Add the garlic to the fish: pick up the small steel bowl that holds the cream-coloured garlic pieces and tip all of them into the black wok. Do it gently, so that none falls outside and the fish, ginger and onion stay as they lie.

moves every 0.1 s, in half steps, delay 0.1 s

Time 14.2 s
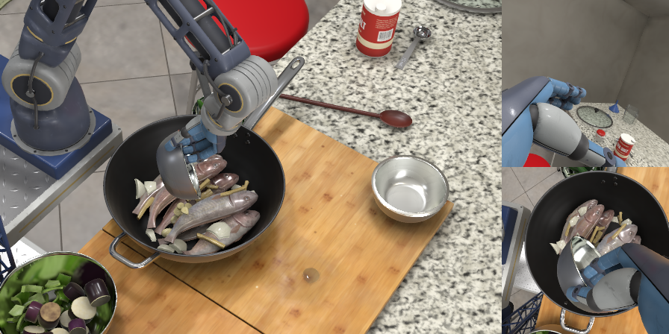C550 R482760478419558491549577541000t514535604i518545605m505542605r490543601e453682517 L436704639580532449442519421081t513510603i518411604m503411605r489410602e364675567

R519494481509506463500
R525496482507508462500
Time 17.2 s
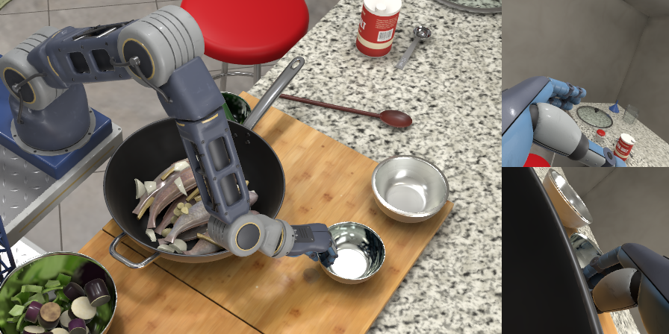C550 R547812463532594508591467524000t512534604i518545605m504542604r490543601e478710485 L436704639580532449442519421081t513510603i518411604m503411605r489410602e364674567

Rt499508497i500496498m500497499r500499500
R498498500t500498500i501500499m501501500r500502501
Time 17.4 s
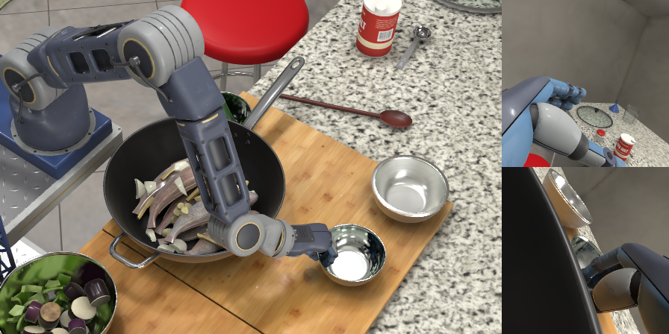C550 R547812463532594508591467524000t512534604i518546605m503542605r490543601e478710485 L436704639580532449442519421081t513510603i518411604m503411605r489410602e364674567

R498496500t499496500i501502500m501503500r499504501
R498492500t499495500i501504500m501505500r500507501
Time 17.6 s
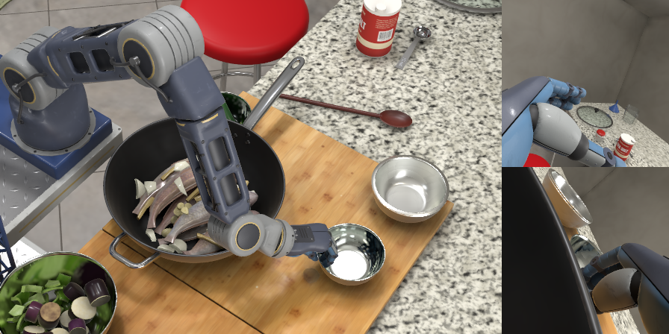C550 R547812463532595508591467524000t513532605i519546604m504543605r490544602e478710485 L436704639580532449442519421081t513510603i518411604m503411605r489410602e364674567

R496486498t499483499i501518500m501520501r500516500
R492478497t500473499i499527500m500527500r500525500
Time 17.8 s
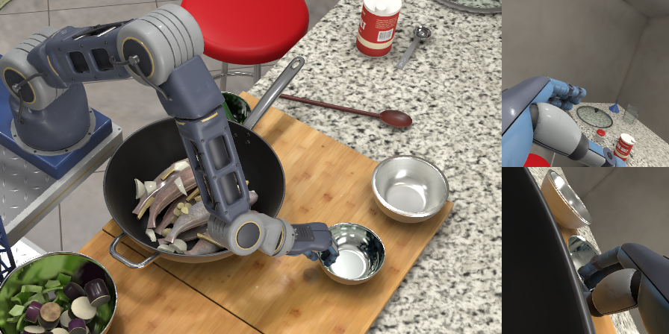C550 R547811463532595508591467524006t512529605i519549605m504546605r490548602e478710485 L436704639580532449442519421081t513510603i518411604m503411605r489410602e364674567

R488466497t500473500i499527501m499529500r500524501
R486452495i498517500
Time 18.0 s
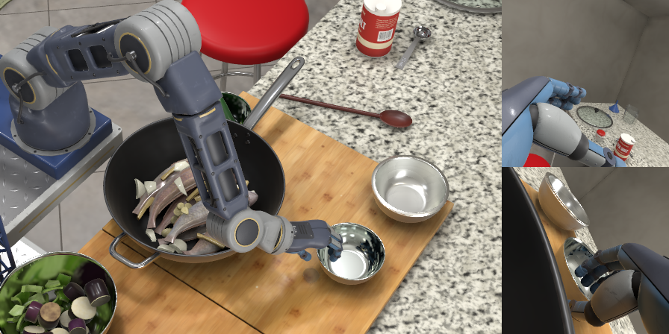C550 R546808462532595508591467524040t512513605i519566605m505564606r490563603e477709485 L436704639580532449442519421081t513510603i518411604m503411605r489410602e364674567

R480434493m499510500r500512499
R473422492
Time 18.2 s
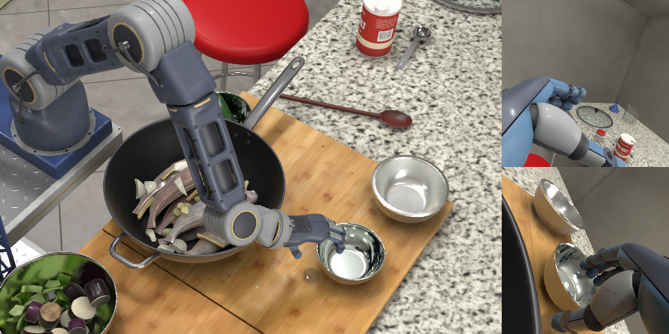C550 R545803462532595508591467524063t512501605i518577605m504576605r490573603e474705487 L436704639580532449442519421081t513510603i518411604m503411605r489410602e364674567

R465416491
R463418491t501500500
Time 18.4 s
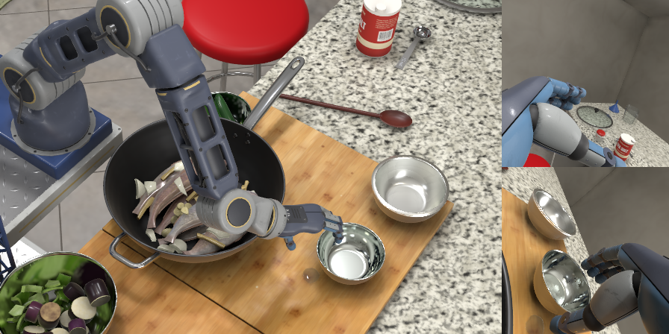C550 R541794461532594508591467524066t512500605i518578605m504578605r490578602e470700489 L436704639580532449442519421081t513510603i518411604m503411605r489410602e364674567

R457422489
R455428487
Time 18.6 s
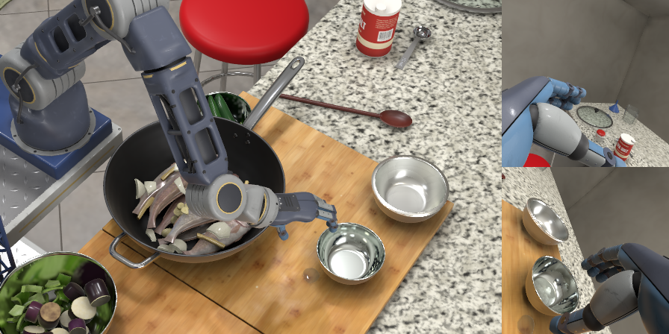C550 R537785460532594508591467524066t512500605i518578605m504578605r489579602e465695492 L436704639580532449442519421081t513510603i518411604m503411605r489410602e364674567

R461442487
R469460492
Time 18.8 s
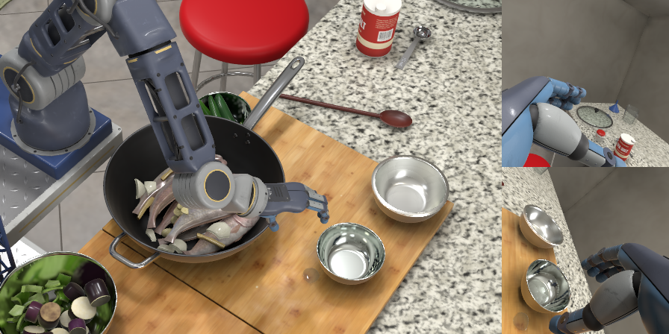C550 R533778459532594508591467524066t513500605i518578605m504578605r489579602e460691495 L436704639580532449442519421081t513510603i518411604m503411605r489410602e364674567

R482478497
hold
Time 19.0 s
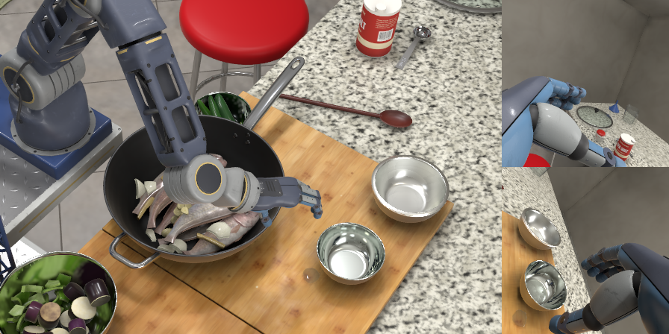C550 R530775458532594508591467524066t513500605i518578605m504578605r489579602e457688496 L436704639580532449442519421081t513510603i518411604m503411605r489410602e364674567

hold
hold
